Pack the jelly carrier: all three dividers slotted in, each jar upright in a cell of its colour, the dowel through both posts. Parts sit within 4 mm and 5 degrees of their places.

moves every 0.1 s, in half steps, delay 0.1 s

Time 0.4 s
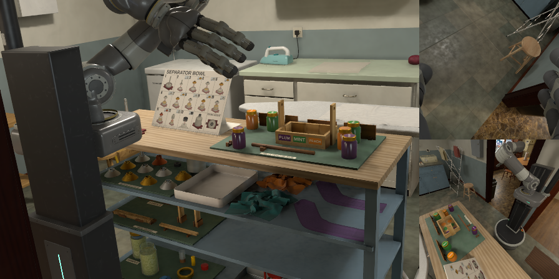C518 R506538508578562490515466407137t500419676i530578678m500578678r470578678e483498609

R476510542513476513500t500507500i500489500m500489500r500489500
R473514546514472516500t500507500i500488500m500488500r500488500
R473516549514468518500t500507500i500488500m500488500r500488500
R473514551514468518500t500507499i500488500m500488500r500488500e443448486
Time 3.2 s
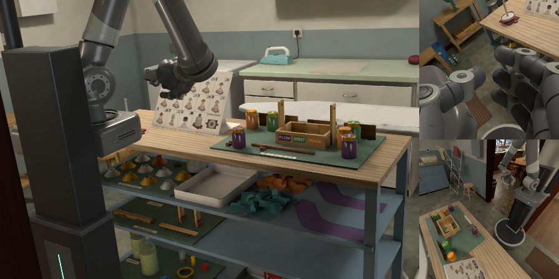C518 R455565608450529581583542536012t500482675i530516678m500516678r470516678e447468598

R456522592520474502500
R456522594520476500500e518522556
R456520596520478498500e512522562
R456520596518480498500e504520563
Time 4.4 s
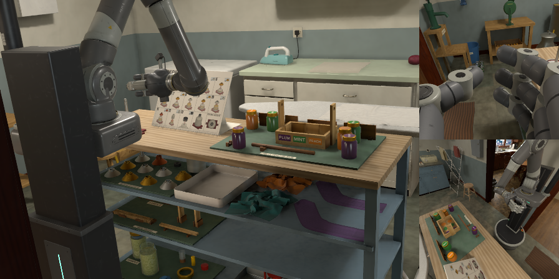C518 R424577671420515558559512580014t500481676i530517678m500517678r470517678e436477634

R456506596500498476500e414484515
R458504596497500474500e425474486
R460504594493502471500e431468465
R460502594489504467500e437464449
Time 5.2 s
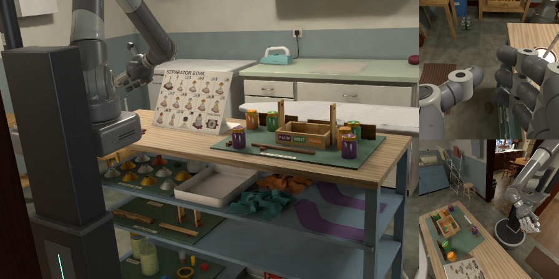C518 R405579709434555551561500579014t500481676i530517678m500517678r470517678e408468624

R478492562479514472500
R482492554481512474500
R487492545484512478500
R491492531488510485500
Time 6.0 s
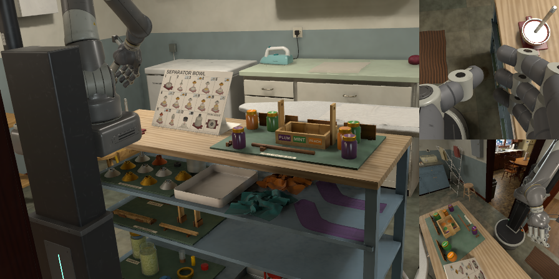C518 R400578723454577544569500572014t500481676i530517678m500517678r470517678e399466620

hold
B500500498
B500500491
B501500480
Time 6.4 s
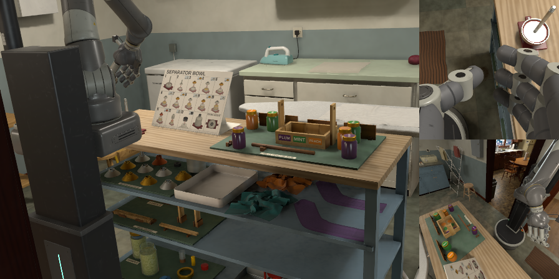C518 R401578723454577544569500572014t500481676i530517678m500517678r470517678e399466620

R502500500 B502500469
R504500500 B502500459
B502500450
B503500443
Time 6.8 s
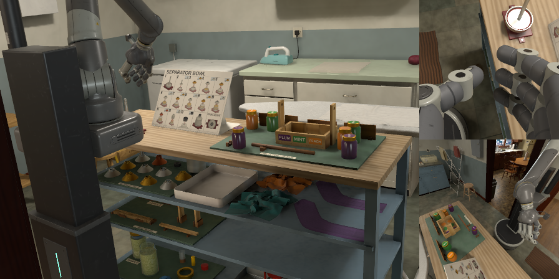C518 R420578722460577550578500563014t500481676i530517678m500517678r470517678e406466621

R502500500 B503500436
B503500430
B504500426
R500498498 B504500423
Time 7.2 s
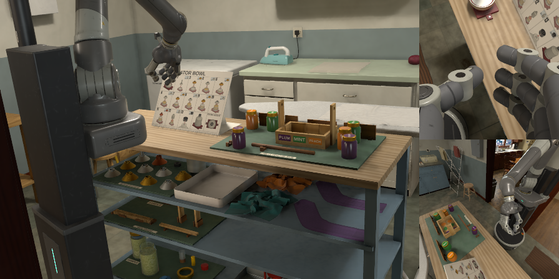C518 R452578716471577557589500545014t500481676i530517678m500517678r470517678e417466620

B504500421
B504500421
R500500498 B504500422
B503500424
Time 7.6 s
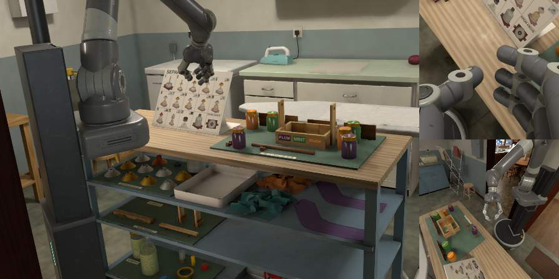C518 R487578701485577562597500523014t500481676i530517678m500517678r470517678e429466616

B503500428
B503500434
B503500441
B503500448
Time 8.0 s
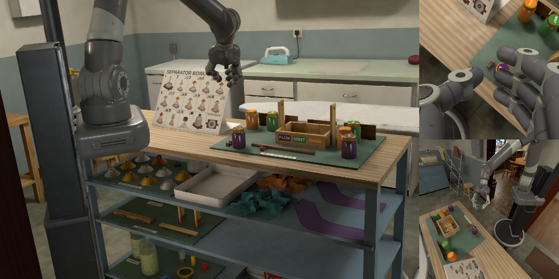C518 R510578683497577564600500504014t500481676i530517678m500517678r470517678e437466611

R498500502 B503500456
B502500466
B501500476
R498498502 B501500486
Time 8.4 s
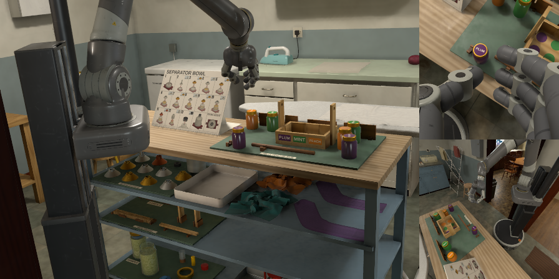C518 R524578669505577564600500491014t500481676i530517678m500517678r470517678e443466606

R498498502 B502500497
B509500507
B521500515
B534501522
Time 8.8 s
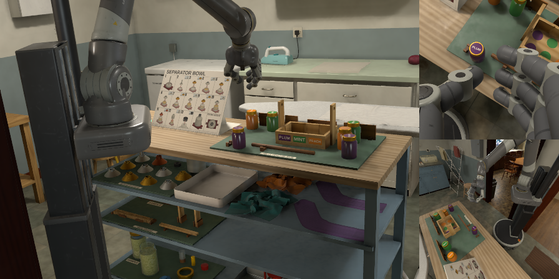C518 R526578671505577564600500493014t500481676i530517678m500517678r470517678e447466607

R506504503 B545501529
B553501533
B559502538
B562502542
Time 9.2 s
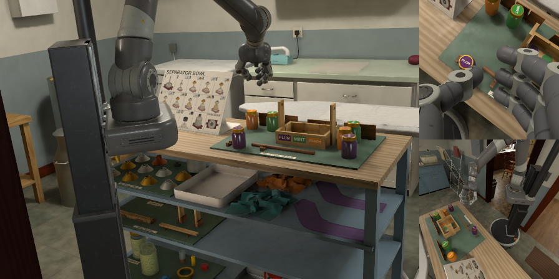C518 R538578687498577564600500503014t500481676i530517678m500517678r470517678e465466614

B563502541
B562502540
B557502538
B550502533
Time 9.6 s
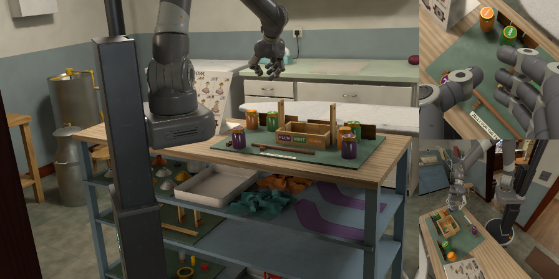C518 R550578706490577563599500515014t500481676i530517678m500517678r470517678e486466625

B541501526
B530501519
B518501512
R496498496
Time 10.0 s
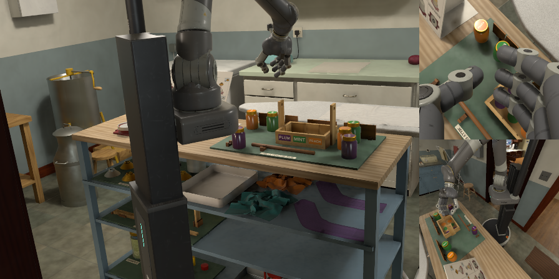C518 R556578717486577562598500521014t500481676i530517678m500517678r470517678e497466632

hold
hold
hold
R502500502
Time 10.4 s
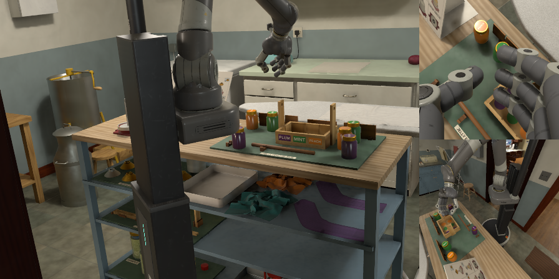C518 R555578716486577563598500521014t500481676i530517678m500517678r470517678e497466632

hold
hold
hold
hold
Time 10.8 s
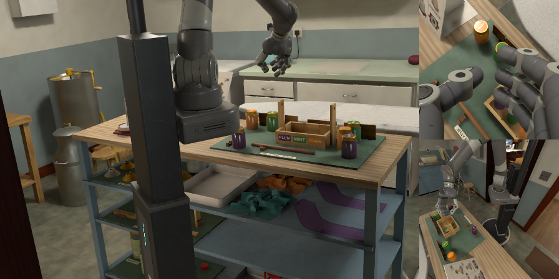C518 R555578717486577563598500521014t500481676i530517678m500517678r470517678e497466632

R505510509496496498500
R510522517490490497500
R517540532484484494500
R522550540483480492500
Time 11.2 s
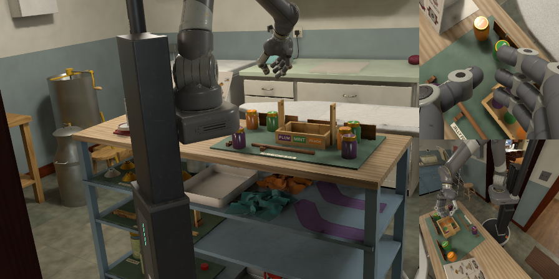C518 R557581719485580558596500526014t500481676i530517678m500517678r470517678e498468636

R526556545481478490500
R528558545479476488500
R525560547479476486500
R525562549482476484500
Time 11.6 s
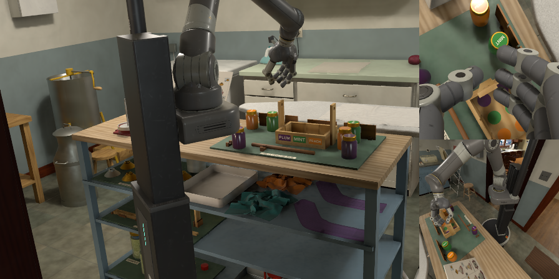C518 R563596730482590540589497545014t500481676i530517678m500517678r470517678e504483657

R525560547482476482500e505566569
R525558547482476482500e503570565
R523558547484476480500e504570559
R523560547486474480500e503570553
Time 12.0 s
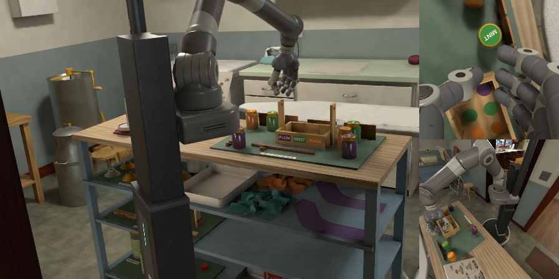C518 R568608739487596525580495560014t500481676i530517678m500517678r470517678e505494669

R524558545486474480500
R524558545488476479500
R522554542490478479500
R518548536492480481500
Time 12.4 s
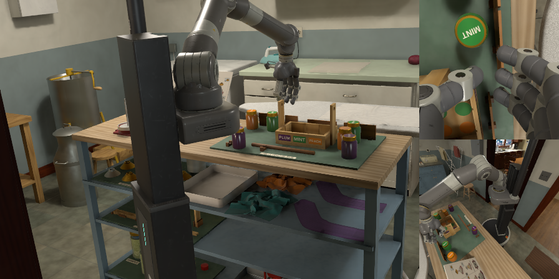C518 R574622750499599512564491577014t500481676i530517678m500517678r470517678e506514682

R515534526493484485500
R510522517497490492500
R505510509500496496500
hold
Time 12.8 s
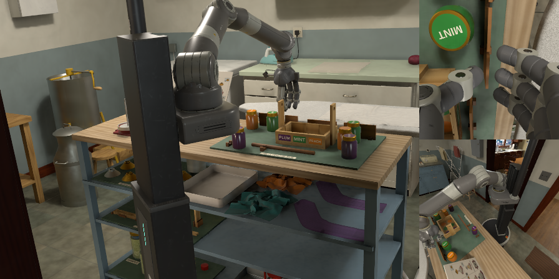C518 R576628754506599509556490582014t500481676i530517678m500517678r470517678e507521685

hold
hold
R500512500
R500528500
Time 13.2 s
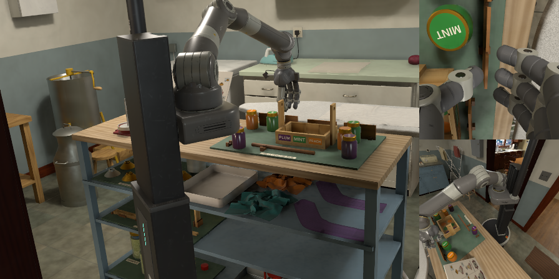C518 R576629754506599509556489582014t500481676i530517678m500517678r470517678e507521685

R500538500
R500538500
R500534500
R500526500
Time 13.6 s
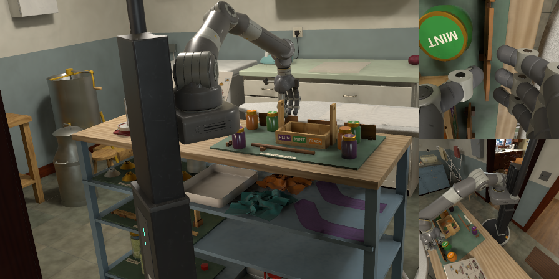C518 R576636754506599509556489582014t500481676i530517678m500517678r470517678e508525686

R500514500
hold
hold
Rt500504500i500496500m500496500r500496500
Rt500505500i500495500m500495500r500495500
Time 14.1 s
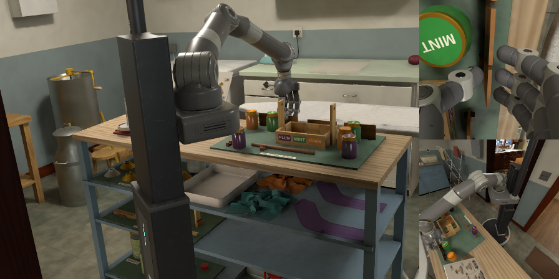C518 R576639754506599509556489582013t500481676i530517678m500517678r470517678e508527686

Ri500495500m500495500r500495500
Rt500505500i500495500m500495500r500495500
Rt500505500i500495500m500495500r500495500
Rt500502500i500495500m500495500r500495500
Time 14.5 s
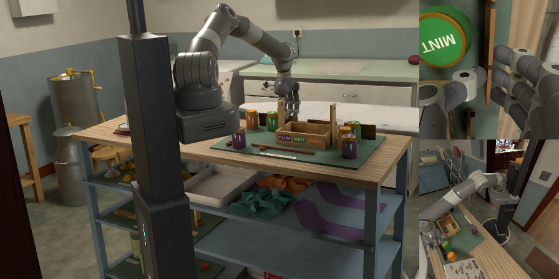C518 R576639754506599509556489582003t500486676i530512678m500512678r470512678e508527686

Rt500504498i500498499m500498499r500498499
Rt500512494i500495497m500495497r500495497
Rt500519490i500491495m500491495r500491495
Rt500520489i500490495m500490495r500490495
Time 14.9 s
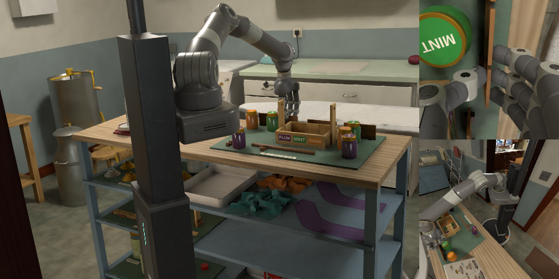C518 R576639754506599509556489582000t500487675i530510678m500510678r470510678e508527686

R500498500t500520491
R500488500t500519491
R500474500
R500460500i500490496
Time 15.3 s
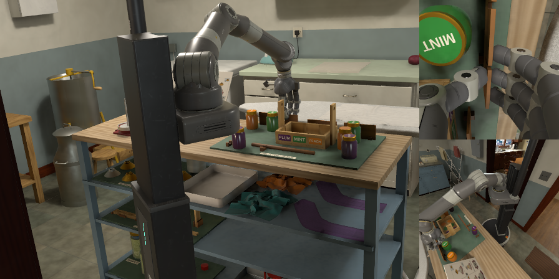C518 R576637754506599509556489582000t500488675i530510678m500510678r470510677e508525686

R500454498e486478495
R500460498
R500474500
R500486502
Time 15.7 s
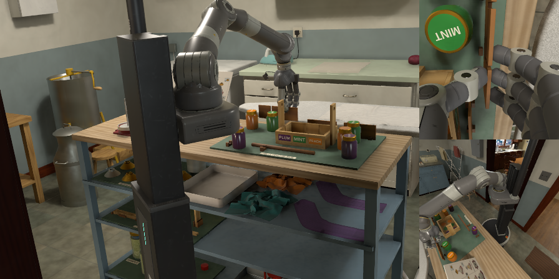C518 R576628754506599509556489582000t500488675i530510678m500510678r470510677e506521685

hold
hold
hold
R502482496
R509464493
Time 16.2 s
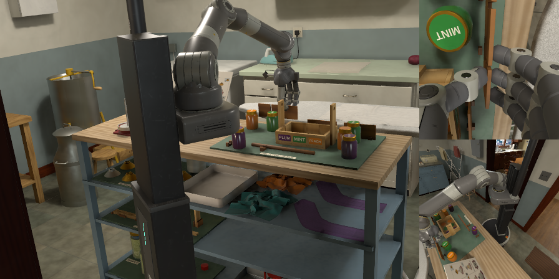C518 R576628754506599509556489582000t500488675i530510678m500510678r470510677e506520685

R522450482
R537448468
R555458455500498500500
R566470446
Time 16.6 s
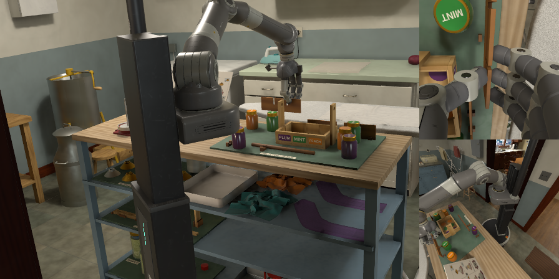C518 R581618751506599509556489582000t500488675i530510678m500510678r470510677e508515682

R570484441
R573492439e540494482
R573500435e540500484
R569502431
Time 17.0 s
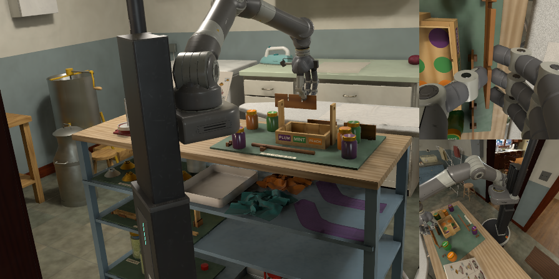C518 R598614736506599509555489582000t500488675i530510678m500510678r470510677e519512676

R557506419
R535510411500498500500
R501512410
R474516417
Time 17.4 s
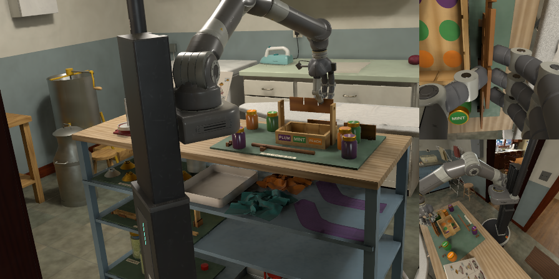C518 R608616721506599510555489583000t500488675i530510678m500510678r470510677e524508672

R465516432
R465514446e477472490
R470514457
R476516463
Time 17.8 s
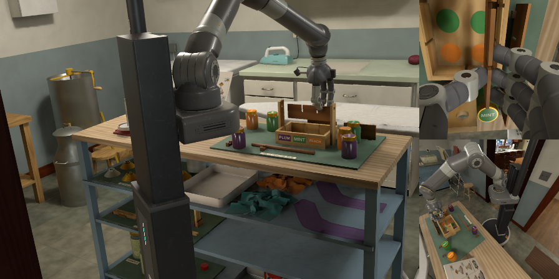C518 R601620704506599510555488583000t500488675i530510678m500510678r470510677e519498667

R485520474
R491524485
R497516494
hold
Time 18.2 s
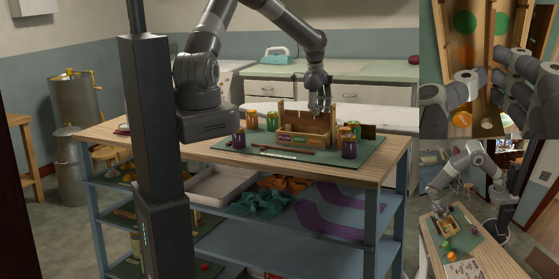C518 R598624699506599510555489583000t500488675i530510678m500510678r470510677e519497666

R498500500
hold
hold
hold
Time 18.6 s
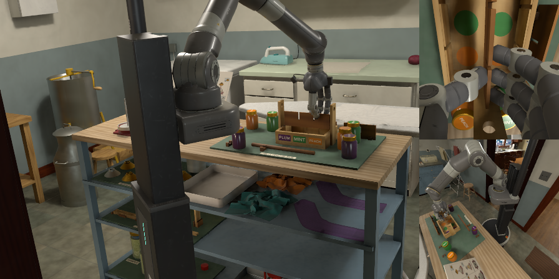C518 R598624699506599509555489583000t500488675i530510678m500510678r470510677e519497666

R500502500
R500504500
R500508500
R500510500
R500510500
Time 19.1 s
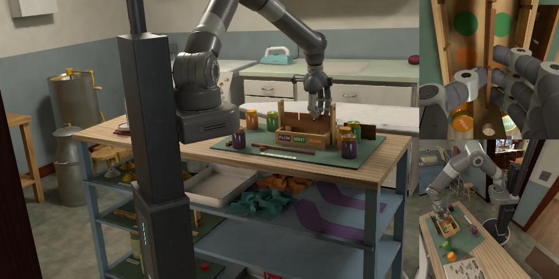C518 R598626700506599509555489583000t500488675i530510678m500510678r470510677e519498667

R500510500
hold
hold
hold
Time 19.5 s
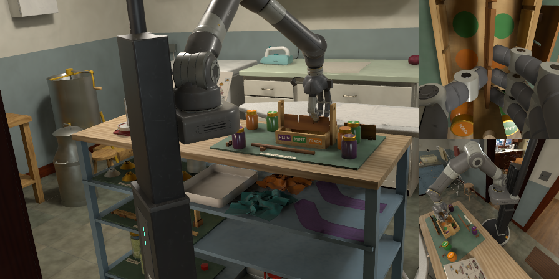C518 R598627700506599509555489583000t500488675i530510678m500510678r470510677e520499667

hold
R500508500
R500516500
R500520500
R500524500
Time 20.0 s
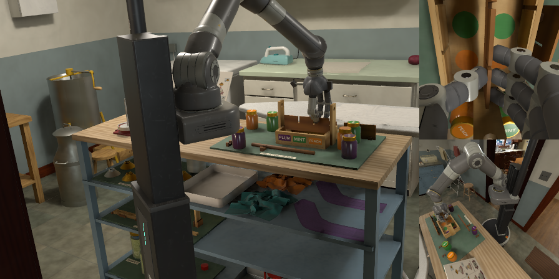C518 R598630700506599509555489583000t500488675i530510678m500510678r470510677e521500668

R498528500
R500530500
R500524498
R500516498
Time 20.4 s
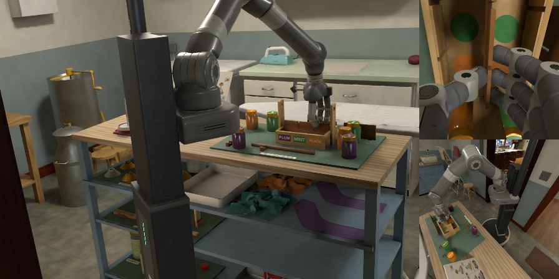C518 R598635700506599509555489583000t500488675i530510678m500510678r470510677e522503669

R500506500
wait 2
Rt500514494i500492497m500492497r500493497
Rt500505498i500497499m500497499r500498499
Rt500499500i500501500m500501500r500501500
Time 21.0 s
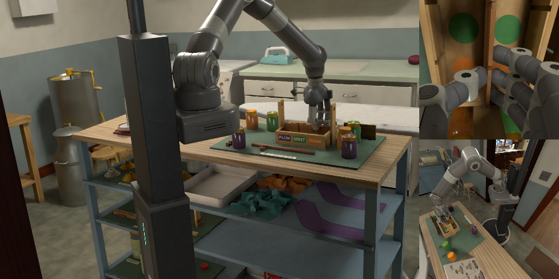C518 R598637700506599509555489583000t500487675i530510678m500510678r470510678e523504669

Rt500498500i500502500m500502500r500502500
Rt500497500i500503500m500503500r500503500
Rt500497500i500504500m500504500r500503500
Rt500497500m500503500
Ri500503500m500503500r500503500
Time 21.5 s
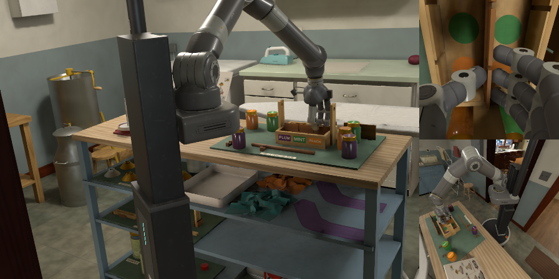C518 R598637700506599509555489583006t500484675i530513678m500513678r470513678e523504669

Rt500498500
hold
Ri500501500m500501500r500501500
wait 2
R500482500
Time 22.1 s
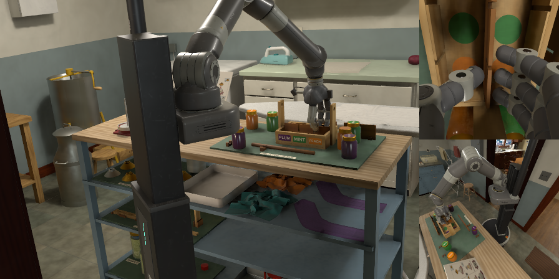C518 R598637700506599509555489583012t500481676i530517678m500517678r470516678e523504669

R500464502t500499500
R502456516498500500500e482490502
R509462533498500502500e484508514
R516478558496502504500e496530524
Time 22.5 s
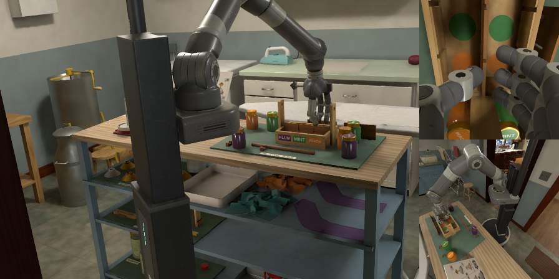C518 R599629703505599509555490583013t500481676i530517678m500517678r470517678e520502669

R520494576494502503500e509552531
R523500585494500503500e515562532
R522500583496500502500e519564528
R518500564498502502500
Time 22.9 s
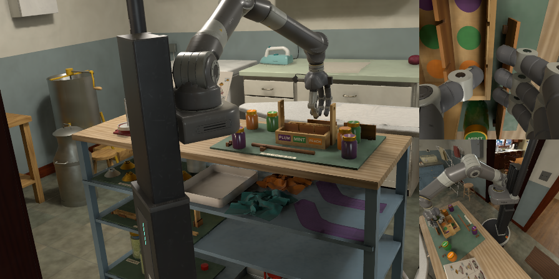C518 R603628721503600504556495583013t500481676i530517678m500517678r470517678e523515676

R512500541
R506500519
hold
R500498500500500500500
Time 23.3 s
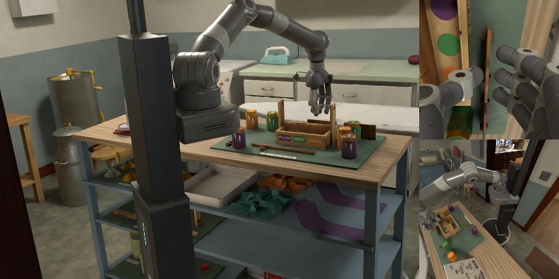C518 R605628726502600503556496582013t500481676i530517678m500517678r470517678e525520677

hold
R500500498
R500504498
R502516500
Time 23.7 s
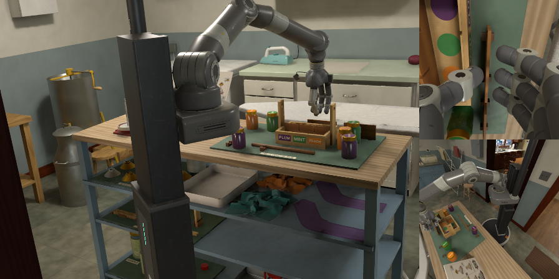C518 R604628726502600503556496582013t500481676i530517678m500517678r470517678e525520677

R502530502
R502536502
R500534502
R500530500
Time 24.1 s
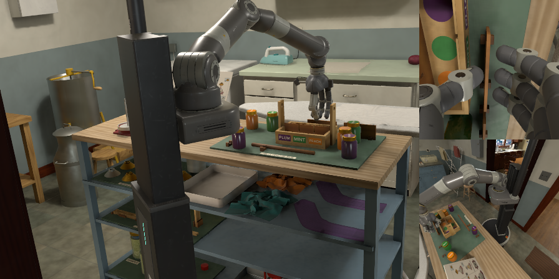C518 R605635727502600503556496582013t500481676i530517678m500517678r470517678e527524678

R500526500t500504500i500496500m500496500r500496500
R498514498i500495500m500495500
Rt500504500r500496500
R498500498t500504500i500495500m500495500r500495500
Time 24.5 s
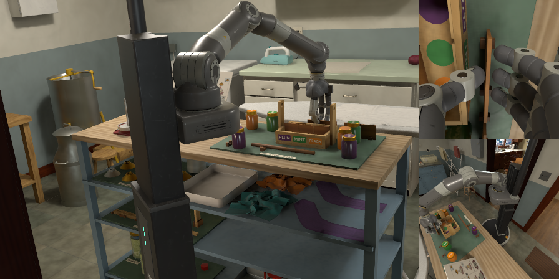C518 R605639726502600503556496582007t500483676i530513678m500513678r470514678e527526679

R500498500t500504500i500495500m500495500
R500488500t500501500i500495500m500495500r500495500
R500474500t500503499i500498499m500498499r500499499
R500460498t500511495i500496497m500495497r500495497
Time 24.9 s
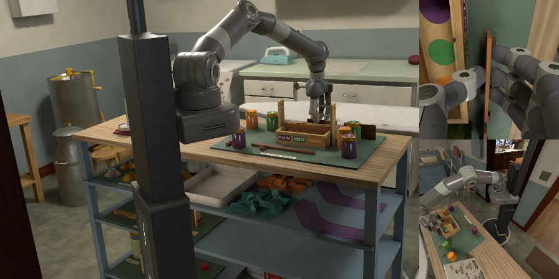C518 R605636726502600503556496582002t500484676i530509679m500510679r470510678e527524678

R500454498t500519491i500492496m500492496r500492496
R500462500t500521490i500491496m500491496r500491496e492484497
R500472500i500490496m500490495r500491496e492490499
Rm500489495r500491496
